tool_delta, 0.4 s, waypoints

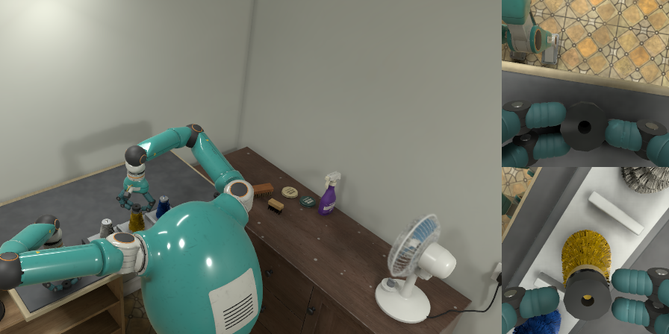R -286 1179 1407, 0 100 0, -98 0 20, 35, tips 0 -27 129, 12 26 130, -12 26 131. L -469 1312 1135, 23 95 -20, -67 1 -74, 23, tips 0 21 129, 12 -21 130, -12 -17 129. Base. Camera 1323, 6 56 83, 99 -11 0

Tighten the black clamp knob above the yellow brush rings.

R500501500500500418473t500508499i500492500m500492499 L500500501500500500485t500496499i500506498m500500501 B500500500
